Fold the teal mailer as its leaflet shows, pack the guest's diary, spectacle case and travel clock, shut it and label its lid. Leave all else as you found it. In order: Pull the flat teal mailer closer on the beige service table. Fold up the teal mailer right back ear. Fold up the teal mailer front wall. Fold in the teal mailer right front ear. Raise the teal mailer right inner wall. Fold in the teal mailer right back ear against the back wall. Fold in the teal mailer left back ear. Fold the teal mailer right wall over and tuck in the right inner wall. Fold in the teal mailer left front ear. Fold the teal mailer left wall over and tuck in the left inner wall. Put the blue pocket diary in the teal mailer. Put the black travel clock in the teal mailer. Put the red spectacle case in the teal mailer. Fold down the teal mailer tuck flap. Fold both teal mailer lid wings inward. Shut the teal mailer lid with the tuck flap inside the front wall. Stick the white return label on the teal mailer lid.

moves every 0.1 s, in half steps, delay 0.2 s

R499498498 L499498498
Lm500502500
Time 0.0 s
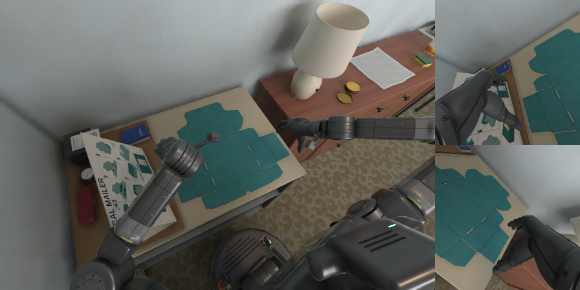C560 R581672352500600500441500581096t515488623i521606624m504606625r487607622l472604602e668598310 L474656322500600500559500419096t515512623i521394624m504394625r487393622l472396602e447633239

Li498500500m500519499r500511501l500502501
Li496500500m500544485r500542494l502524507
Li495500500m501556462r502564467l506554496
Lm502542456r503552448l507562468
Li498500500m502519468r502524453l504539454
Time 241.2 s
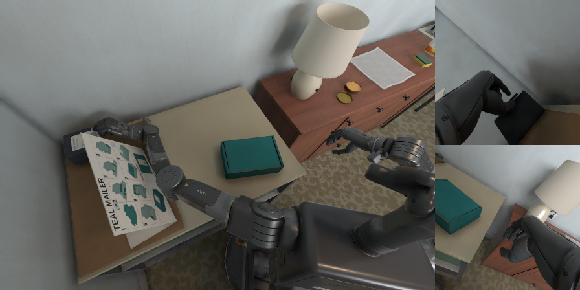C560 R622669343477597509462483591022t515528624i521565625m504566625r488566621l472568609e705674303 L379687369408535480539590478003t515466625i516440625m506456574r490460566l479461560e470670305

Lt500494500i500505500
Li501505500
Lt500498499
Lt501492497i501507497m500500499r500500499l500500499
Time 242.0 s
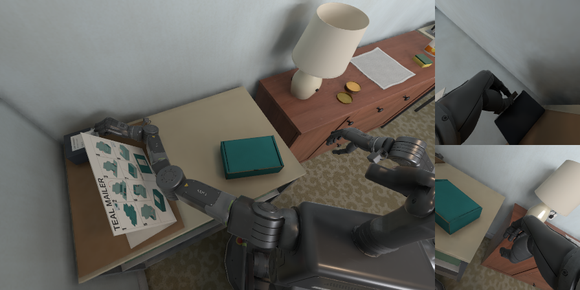C560 R622669343477597509462483591022t515528624i521565625m504566625r488566621l472568609e705674303 L379687369408535480539590478000t515459624i516446625m506456572r490460564l479461558e470670305

L502486499m500500497r500500497l501500498
L497468497t501485494m500500497r500500497l500500498
L495454493t502487495i503514494m500500497r500500497l500500498
L494448491t502492497i502508497m500500497l500500498
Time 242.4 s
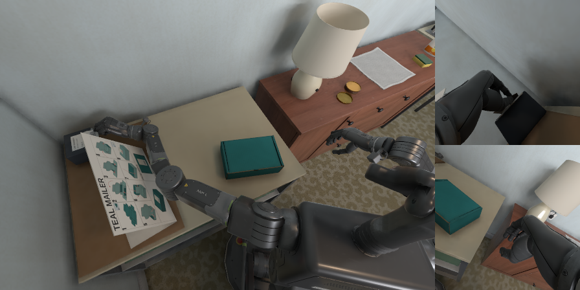C560 R622669343477597509462483591022t515528624i521565625m504566625r488566621l472568609e705674303 L379686369408535480539590478000t515457624i516447625m506456569r490460561l479460555e470670305

L494450491t502494498i501506498m500500497r500499497l500499498
L494450491m500500497
L499444492m500499498
L505436491r499498499l500499499
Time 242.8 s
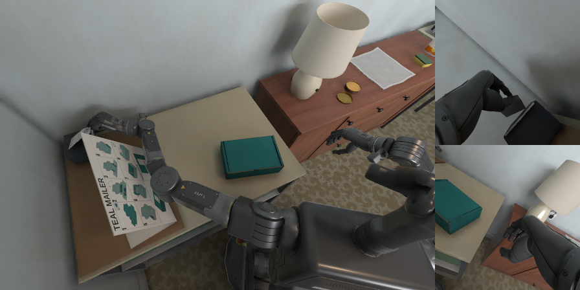C560 R622669343477597509462483591022t515528624i521565625m504566625r488566621l472568609e705674303 L378676368408535480539589478000t515457624i517446625m506456565r491460558l479460553e467665302

L510428492
L513426495
L511444496
L505472496
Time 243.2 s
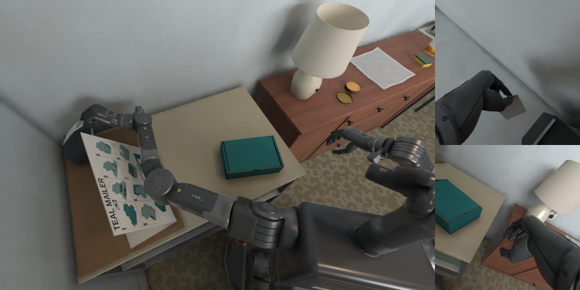C560 R622669343477597509462483591022t515528624i521565625m504566625r488566621l472568609e705674303 L378662367408535480539589478000t515457624i517446625m506455564r490458557l478459551e464659298

hold
hold
hold
L541494522507500497500
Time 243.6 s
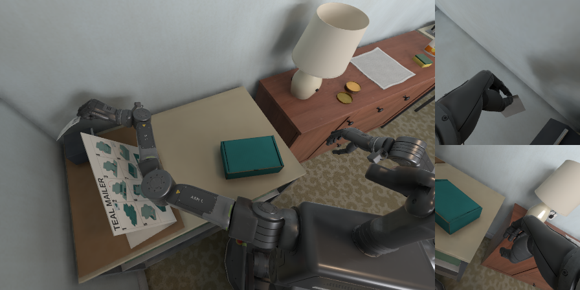C560 R622669343477597509462483591022t515528624i521565625m504566625r488566621l472568609e705674303 L379657366408535480539589478000t515457624i517446625m506455564r490458557l478459551e464657296

L579490546517500493500
L595488554518502491500t503493498i501508497e515512531
L597484547516506491500t503491497i501510496
L596482541515510494500t503490496i502512495m500500499
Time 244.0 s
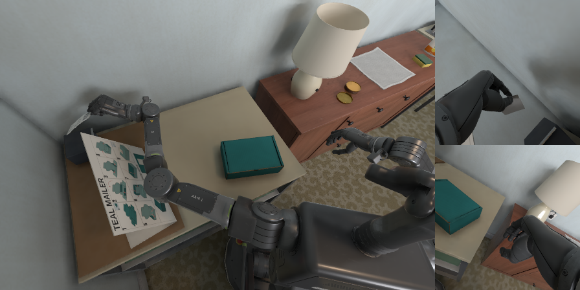C560 R622669343477597509462483591022t515528624i521565625m504566625r488566621l472568609e705674303 L390657373410540484542589485000t515457624i517446625m506455564r490458557l478459551e465658299

L596484535514512497500t503488496i502513495r500499499
L601482532514514497500t503486494i502514494
L600482529514518497500t503484494i502516493
L603484525512520497500
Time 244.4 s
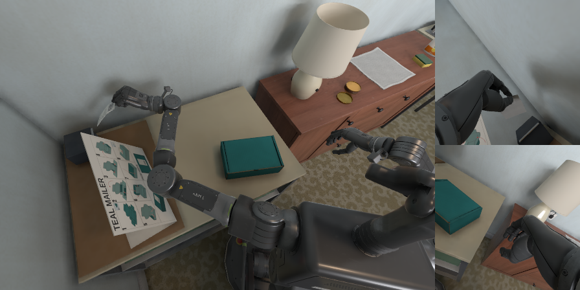C560 R622669343477597509462483591022t515528624i521565625m504566625r488566621l472568609e705674303 L411654383411545495545589491000t515457624i517447625m506455563r490457556l478459551e467660303

L603486521511522500500t504485494
L604486518511524500500
L606486516512526502500e501502504
L605488514510528503500
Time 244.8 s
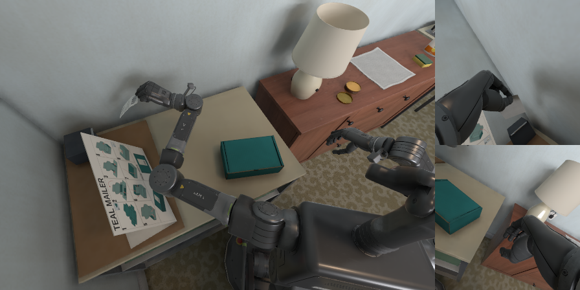C560 R622669343477597509462483591022t515528624i521565625m504566625r488566621l472568609e705674303 L434651389412546514545589492000t515457624i516447625m506455563r490457556l478459551e467661304

L603490510508530503500
L605494509509532505500
L606496507509534505500t504487495i503513494
L604498506507534506500t504486495i503515494
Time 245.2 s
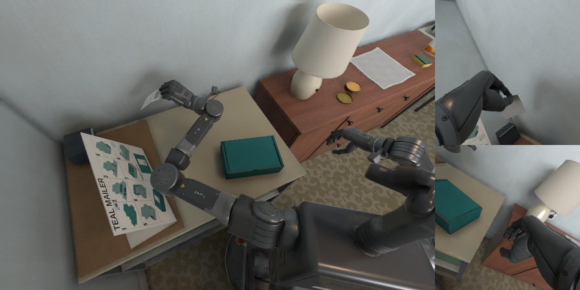C560 R622669343477597509462483591022t515528624i521565625m504566625r488566621l472568609e705674303 L457649393417542536541591489000t515457624i516447625m506455563r490457556l478459551e468662305

L604498506507536506500t503485494i502516493e504506505
L600500503507536506500e504504505
L597502500507536506500t503485494
L597506500505538507500
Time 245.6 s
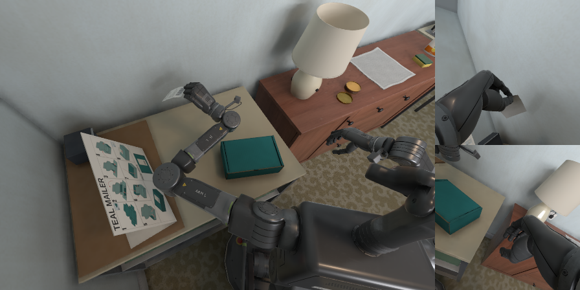C560 R622669343477597509462483591022t515528624i521565625m504566625r488566621l472568609e705674303 L480649396427536559533593484000t515457624i516447625m506455563r490457556l478459551e469665306

L593504501503538507500t504488495i502513494
L591504500503536507500t505486495i503515494
L590506498505536507500t504487495i502513495
L587508497503538507500t503492497i501508497l500499499e503506503
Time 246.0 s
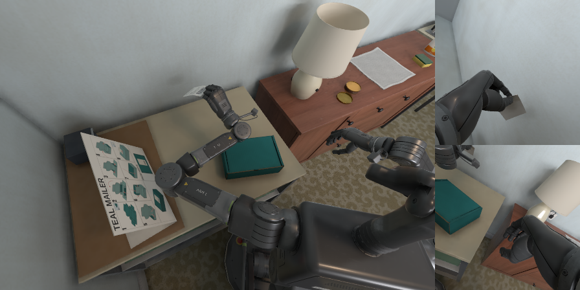C560 R622669343477597509462483591022t515528624i521565625m504566625r488566621l472568609e705674303 L501650397445531577523595479000t515457624i516447625m506455563r490457556l478459551e470667307

L585508496503538507500t503494498i500507497e503502503
L585506496502538506500t503492498i501508497e503504503
L583506497500536506500t503494498i501506498e504506505
L582510495500538506500t503492497i501508497l500501501
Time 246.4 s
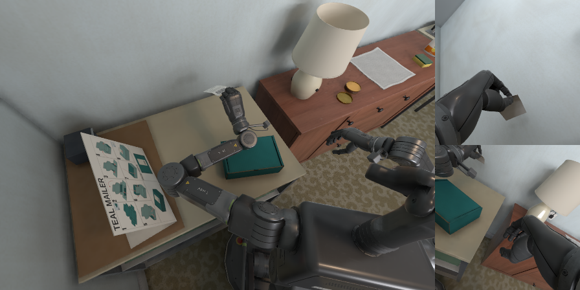C560 R622669343477597509462483591022t515528624i521565625m504566625r488566621l472568609e705674304 L521652397467526591512596476000t515457624i516447625m506455563r490457556l478458550e471669308

L582508495500538506500t503494498i501507498
L580510496500538506500t503492497i501509497
L579510494500538504500t504490497i502510496
L581510493498538505500t503488496i502512495
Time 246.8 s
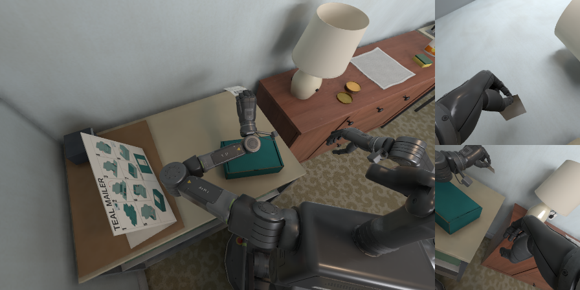C560 R622669343477597509462483591022t515528624i521565625m504566625r488566621l472568609e705674303 L540654397492525596501597474000t515458624i516447625m506455563r490457556l478459551e472671309

L581508493496538506500t504486495i503513495e510502515
L579508494496536506500t504485494i503515494e511500517
L579508494496536506500t504484493i503516493e515506520
L585508492495538504500t503485494e518508523
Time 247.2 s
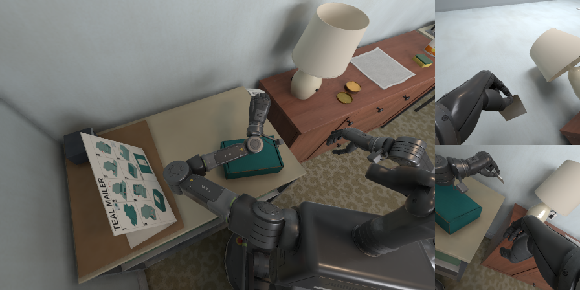C560 R622669343477597509462483591022t515528624i521565625m504566625r488566621l472568609e705674304 L559657396518528594489596474000t516457624i518447625m506455563r490457556l478459551e474673311

L588510488493538503500i499517492
L592506487489534504500
L589506486488532507500t502487495i496513494
L556500490493520505500t508487495
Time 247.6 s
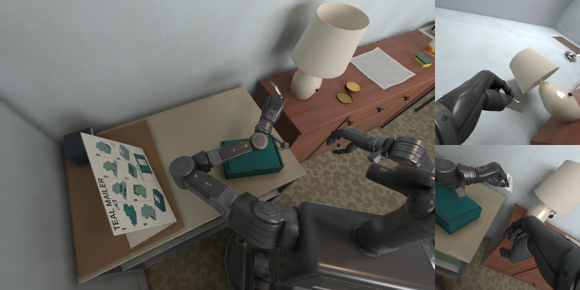C560 R622669343477597509462483591022t515528624i521565625m504566625r488566621l472568609e705674304 L578660394542533585479594473000t512454623i520449625m506455563r490457556l478459551e479675316

hold
Lt509489496i502512495l501499500
Lt507494498i501507497
Lt507496499i501505498
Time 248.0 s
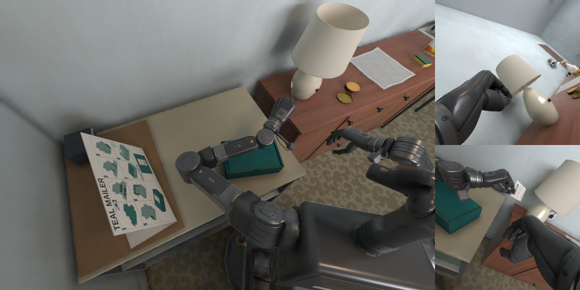C560 R622669343477597509462483591022t515528624i521565625m504566625r488566621l472568609e705674303 L588661392550538578473592472000t509454622i517449625m506455563r490457556l478459551e484675322

hold
Lm500500501l500501500
L499498498r500500501
hold
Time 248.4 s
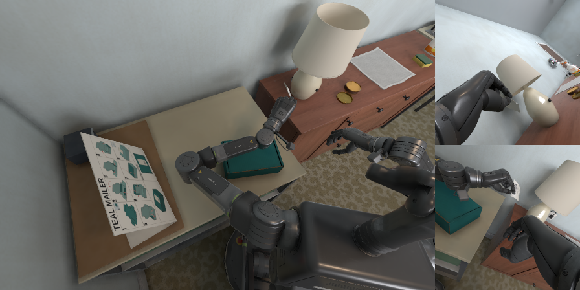C560 R622669343477597509462483591022t515528624i521565625m504566625r488566621l472568609e705674303 L588661392550538578473592472000t509455623i517448625m506455563r490457556l478458551e484675322

L499498498
hold
hold
B497497503
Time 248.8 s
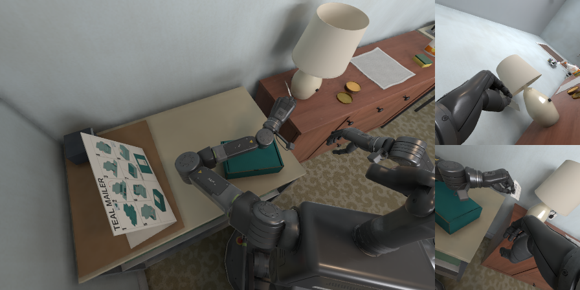C560 R622669343477597509462483591022t515528624i521565625m504566625r488566621l472568609e705674303 L588661392550538578473592472000t509455623i517448625m506455564r490457557l478459551e483675322

B489488512
B479477524
B470467534
B466462538
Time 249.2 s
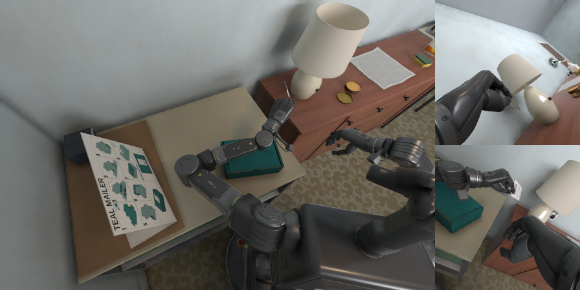C560 R622670341477597508459483590022t515528624i521565625m504566625r488566621l472568609e705674303 L586662390548538579474592471000t509455623i517448625m506455564r490457557l478459551e484675318

B466461538
B471467533
B479476525
B490489513
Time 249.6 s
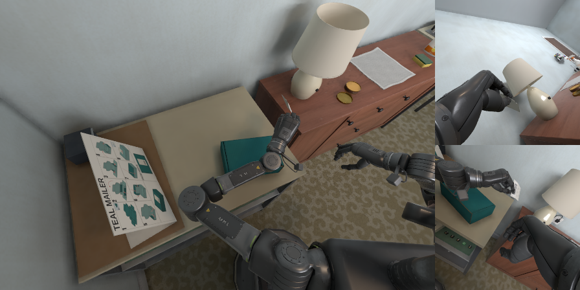C560 R626669325476597506450482585022t515528624i521565625m504566625r488566621l472568609e712674298 L585660369539538584477592469000t509455623i517448625m506455564r490457557l478459551e490675289

L494504507499500498500 B495497509
B491499520
B481496539
B473494553
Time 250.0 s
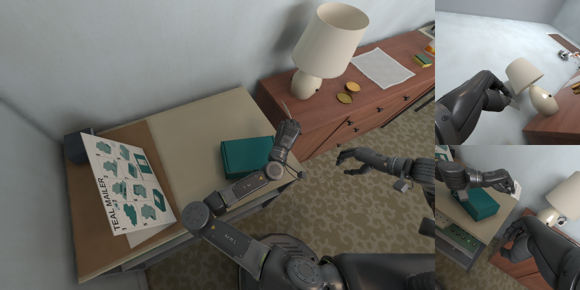C560 R625669322476597504446483582022t515528624i521565625m504566625r488566621l472568609e714674297 L582662364535538585479592467000t509455623i517448625m506455564r490457557l478459551e493675276

L504488483t506496499 B470493559
B471493558
B474493551
B482495536
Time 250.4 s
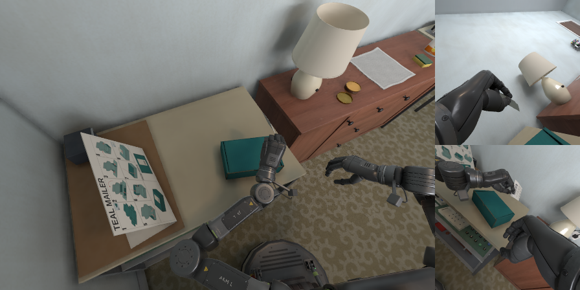C560 R611669310475597501433482572022t515528624i521565625m504566625r488566621l472568609e704674301 L562660344521538590485592465000t509455623i517448625m506455564r490457557l478459551e488675248

B491498518
hold
hold
hold
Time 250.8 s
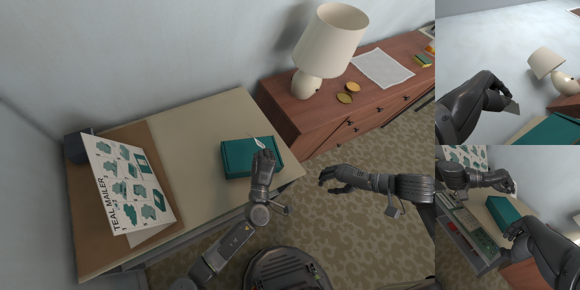C560 R605669303476597499427482566022t515528624i521565625m504566625r488566621l472568609e696674302 L553661333513538592488592464000t509455623i517449625m506455564r490457557l478459551e488676225

hold
hold
R473498528501498497500 L502506495504498488500
R441500563500496494500 L501516497506494476500
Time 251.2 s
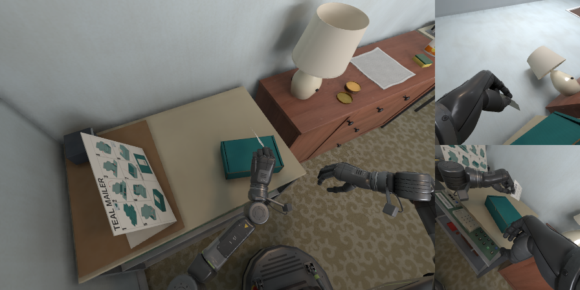C560 R604669304476597498427483566022t515528624i521565625m504566625r488566621l472568609e696674302 L553661334513538592488592463000t509455623i517449625m506455564r490457557l478459551e488676226

R427502577499496492500 L500522500508492471500t505495499i501507498
R429498574499496492500 L500518500508494471500r500500499
R431498571499496492500 L503518497508494471500m500500499
R432498573500496494500 L504516494508492471500i501506497e527544502
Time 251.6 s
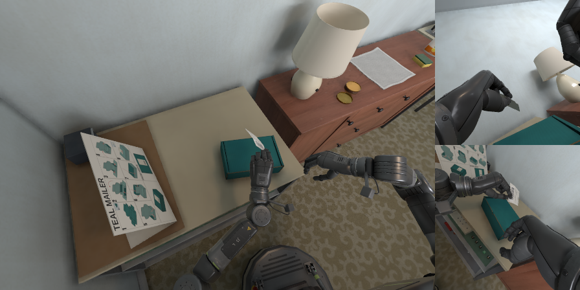C560 R593670317480598497425487564022t515528624i521565625m504566625r488566621l472568609e686672306 L553665334515532594505594467000t509456623i517449625m506455564r490457557l478459551e491683225

R430498573500496494500 L505518496508492471500
R430498573501498493500 L506518498508494471500
R430498573501498493500 L504518499508494471500
R432500573500496494500 L503516497508492473500
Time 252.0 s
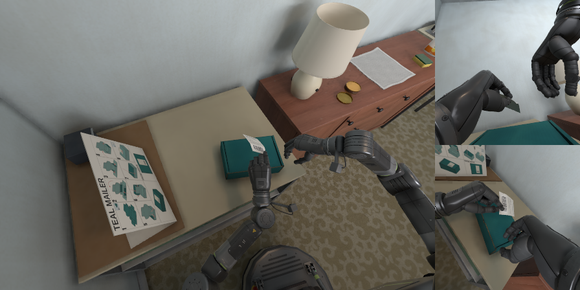C560 R577670333487599495422493562022t515528624i521565625m504566625r488566621l472568609e671667309 L553669333517523596528592473000t509455623i518449625m506455563r490457556l478459551e497694225

R430500573500496496500 L505518496507492474500i500505498
R435498569502496495500 L504518499506494472500
R463498541 L504518499508494471500e534530504
R488498513502500499500 L506518498508494473500
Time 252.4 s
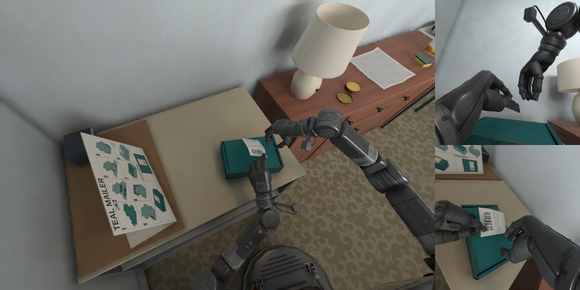C560 R562670349492599493420498560022t515528624i521565625m504566625r488566621l472568609e653658309 L553673333515514598548585480000t509455623i517449625m506455563r490457556l478459551e505703225

R503498501 L506510498504496483500
L504500499
hold
hold
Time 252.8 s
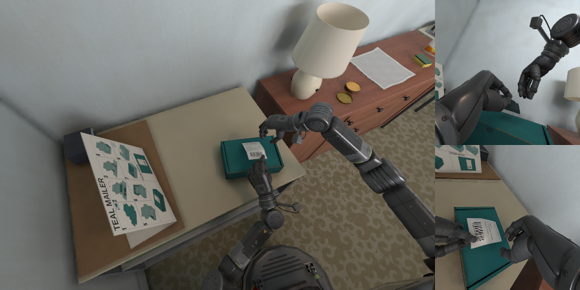C560 R559670352494600494419498559022t515528624i521565625m504566625r488566621l472568609e645654307 L554676333514508599562577485000t509455623i517448625m506455563r490457556l478459551e511709225

hold
hold
L504496499
R504496500
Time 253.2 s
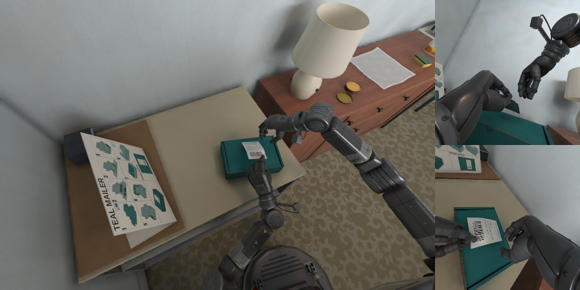C560 R559670352494600494419498559022t515528624i521565625m504566625r488566621l472568609e645654307 L553676333514508599562577485000t509455623i517448625m506455563r490457556l478459551e511709225

L504496499
hold
R502498499 L504498499
Lt504496499m500500501r500500501
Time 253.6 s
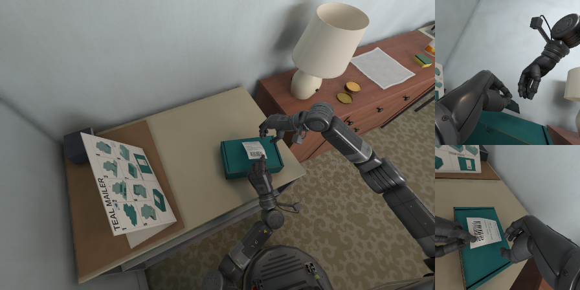C560 R559670353493600494420498559022t515528624i521565625m504566625r488566621l472568609e645654307 L554676333514508599562577485000t509455623i517448625m506455563r490457556l478459551e511709225

R490504497e493492499 L503506503
R471514499e478484494 L502520510
R458520502e465480488 L500528511
R454522503e457480485 L500524506
R458528502e459484484 L501520502
